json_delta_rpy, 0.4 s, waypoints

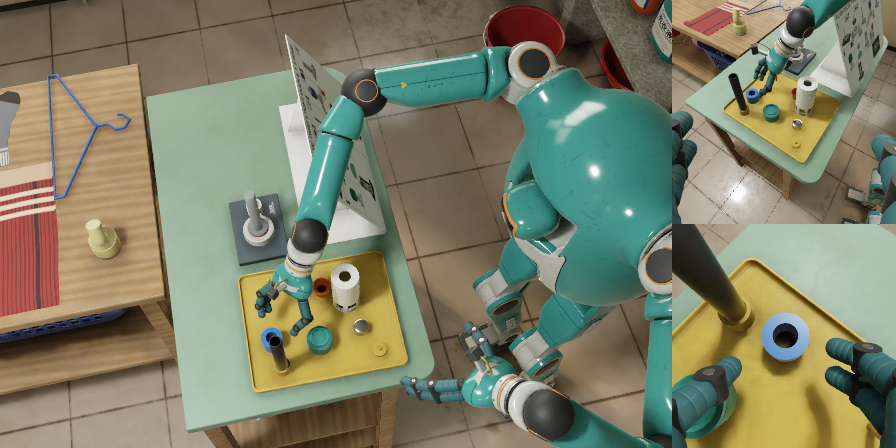R 655 -117 79, 47 23 -85, 46 -89 1, 62, tips 0 -40 146, 12 38 147, -12 39 146. L 464 190 384, 26 -77 -59, -95 -30 -4, 126, tips 0 75 145, 12 -74 147, -12 -74 147. Base. Camera 775 521 1660, -18 -44 -88, -90 44 -3

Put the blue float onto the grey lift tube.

{"right": {"position": {"x": 25.4, "y": 13.0, "z": -46.0}, "rotation": {"roll": 0.0, "pitch": 0.0, "yaw": -0.5}, "thumb": {"thumb_x": 0.0, "thumb_y": -0.3, "thumb_z": 0.0}, "index": {"index_x": 0.0, "index_y": 0.3, "index_z": 0.0}, "middle": {"middle_x": 0.0, "middle_y": 0.3, "middle_z": 0.0}}, "left": {"position": {"x": 0.0, "y": -0.1, "z": 0.1}}, "base": {"forward": 0.0, "left": 0.1, "turn_left": 0.0}}
